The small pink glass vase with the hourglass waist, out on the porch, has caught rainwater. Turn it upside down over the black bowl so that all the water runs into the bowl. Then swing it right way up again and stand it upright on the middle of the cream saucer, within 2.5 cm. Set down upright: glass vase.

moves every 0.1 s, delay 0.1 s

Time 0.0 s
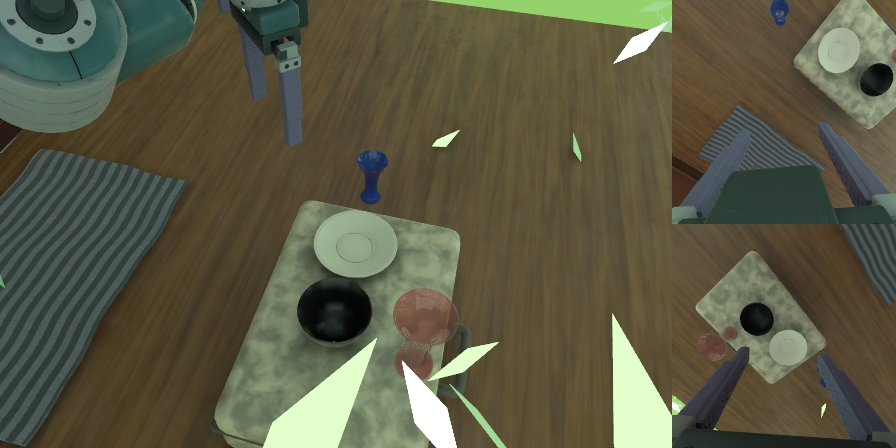C551 R485599363500600500451500587080e460545314 L461591418500600500549500413080e434534466

hold
R504503493500492499500
R510507482501480498500
R516511472501469496500
R519512468501464493500
R519512468500461490500e489470480
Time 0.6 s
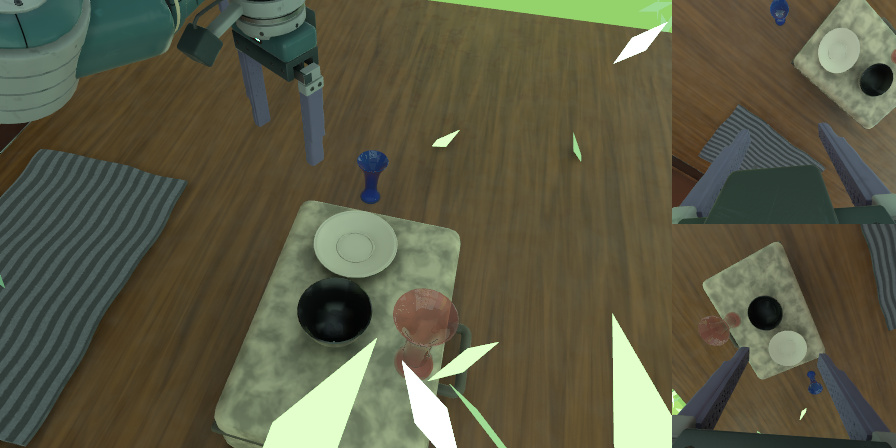C551 R491603353505600502422503562080e458534306 L461591418500600500549500413080e434534466

R519511470499459488500e483478483
R519511471498458487500e478489487
R518510472496457485500e470502491
R517509473494457483500e463514495
R516509476493458481500e461518499
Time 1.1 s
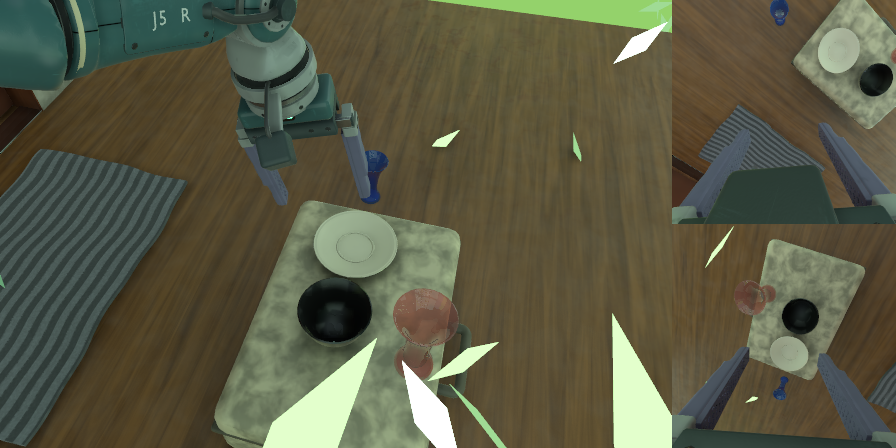C551 R501608339526596509404526491080e445530300 L461590418500600500549500413080e434534466

R514508479491459481500e466514501
R513507481489460480500e477502499
R513505483487462478500
R512504485486463476500
R511503487483463474500
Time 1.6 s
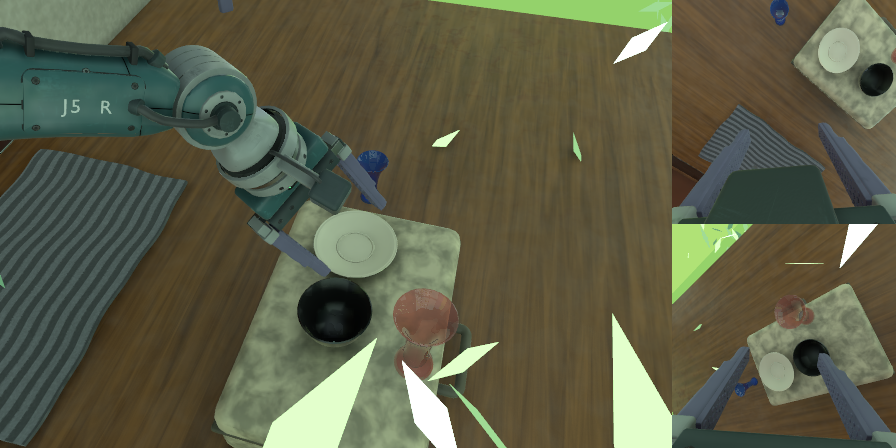C551 R508611329550585518449546427080e435530299 L461591418500600500549500413080e434534466

R510501490482465473500
R508500493480467472500
R507499495478470472500
R505498497479474474500
R504498499482479477500
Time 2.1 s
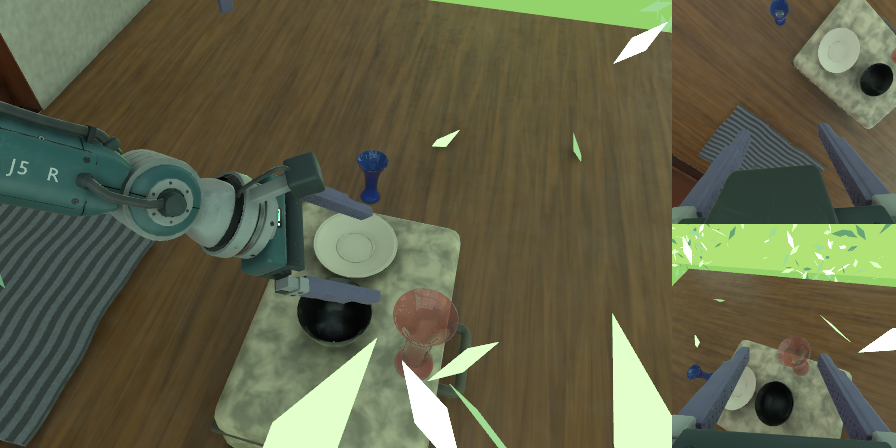C551 R512611325574562526517521404080e428535302 L461591418500600500549500413080e434534466

R502499500486486482500
R502499500490491488500
R501499500495495493500
R501499500498498497500
hold
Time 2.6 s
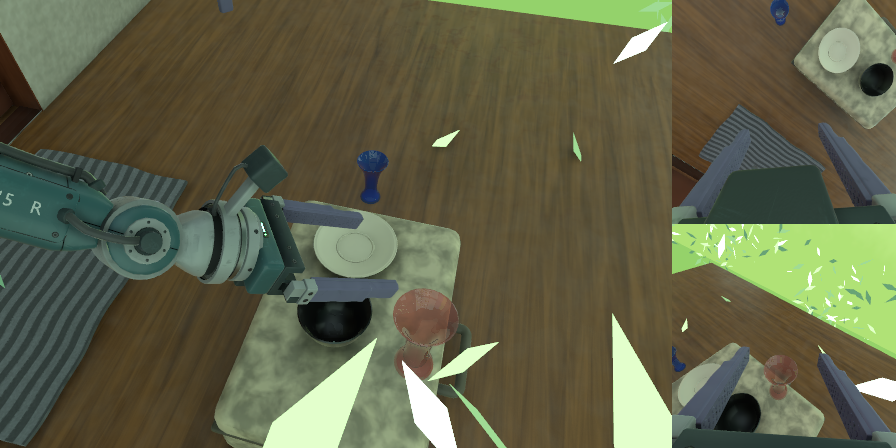C551 R513611325580551530535500406080e424542306 L461591418500600500549500413080e434534466

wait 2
R500501500 L500501500
R500505500e501504499 L500505500e500505500
R500510500e501509498 L500511500e500511500
R500515500e500515499 L500516500e500517500
R500519500e500519500 L500519500e500519500
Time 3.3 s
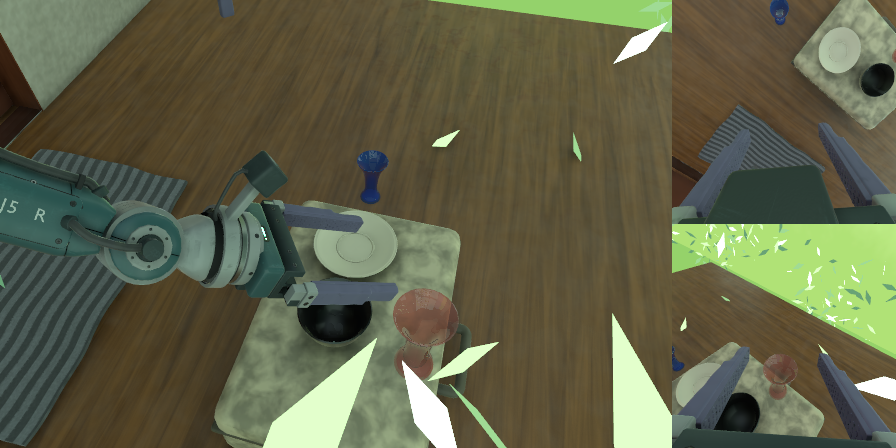C551 R513614325580551530535500406080e425545305 L461594418500600500549500413080e434538466

R500524500e501523501 L500524500e499522500
R500527500e501525502 L500526500e499524500
R500524500e500524501 L500524500e500523500
R500523500e500523500 L500523500e500522500
R500522500e500522500 L500522500e500522500
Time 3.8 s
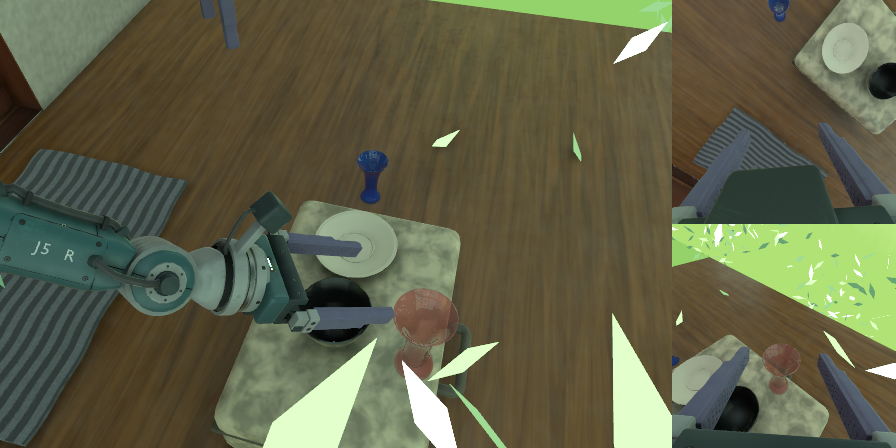C551 R513626325580551530535500406080e425558306 L461606418500600500549500413080e434550466

R500522500e500522500 L500522500e500522500
R500522500e500521500 L500521500e500522500
R500521500e500521499 L500520500e500521500
R500521500e500521500 L500521500e500521500
R500521500e500520500 L500521500e500521500
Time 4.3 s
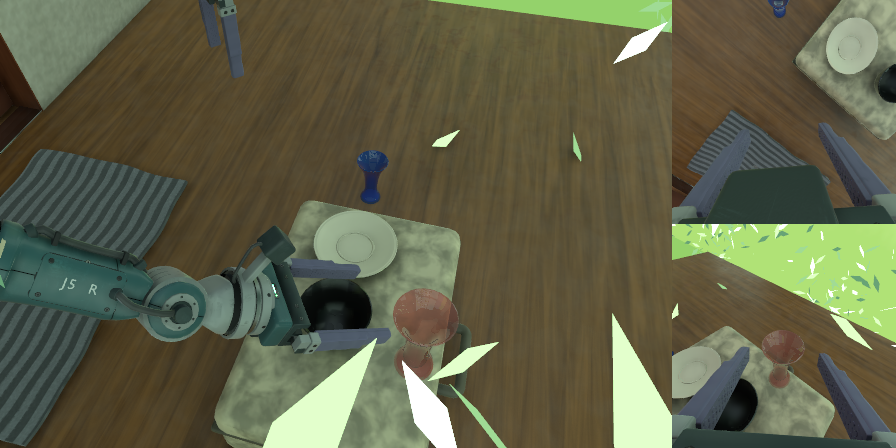C551 R513638325580551530535500406080e425569306 L461618418500600500549500413080e433562466

R500522500e500521500 L500522500e500521500
R500522500e500522500 L500522500e500522500
R500522500e499522500 L500522500e500522500
R500522500e499522500 L500522500e500522500
R500521500e500521500 L500521500e500522500
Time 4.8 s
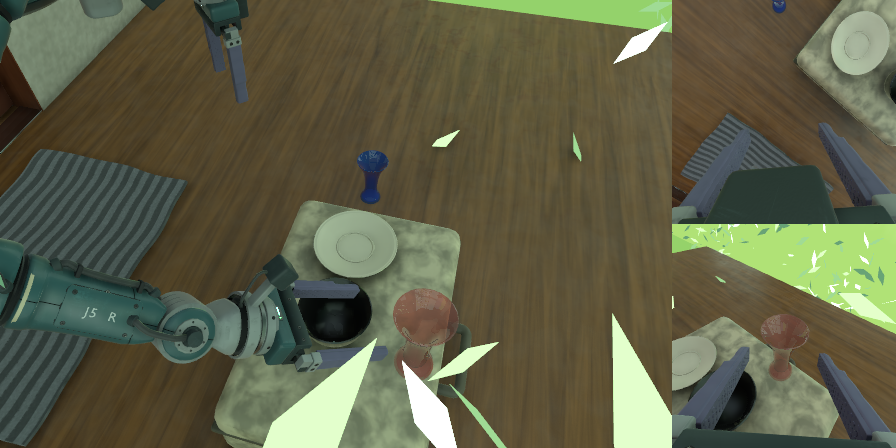C551 R513649325580551530535500406080e425581306 L461629418500600500549500413080e433573466

R500520500e500520499 L500520500e500521500
R500520500e500520499 L500520500e500521500
R500522500e500522500 L500522500e500521500
R500522500e500522500 L500521500e500521500
R500521500e499521500 L500521500e500521500
